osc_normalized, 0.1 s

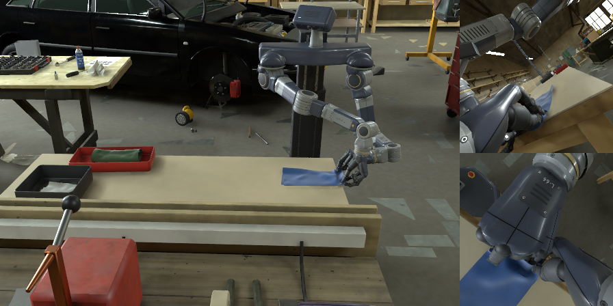R 536 90 834, 8 -72 -69, 0 69 -72, 0, tips 13 48 123, 26 53 126, 6 63 123, -10 42 59, -22 41 53. L 444 88 841, 12 -69 -72, -12 71 -70, 0, tips 13 -40 125, 23 -47 125, 7 -49 127, -10 -43 56, -22 -42 50. Base. Camera 2217 -292 1744, -90 -5 -43, -5 100 -1

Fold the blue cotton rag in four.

[-0.002, 0.000, 0.005, 0.000, 0.000, 0.000, 1.00, 0.001, 0.008, 0.000, -0.003, -0.013, -0.006, 0.000, 0.000, 0.000, 0.000, 0.000, 0.000, 0.000, 0.000, 0.000, 0.003, 0.000, 0.002, 0.000, 0.000, 0.000, 1.00, 0.000, 0.000, 0.000, 0.000, 0.000, 0.000, 0.000, 0.000, 0.000, 0.000, 0.000, 0.000, 0.000, 0.000, 0.000, 0.000, 0.000, 0.000]
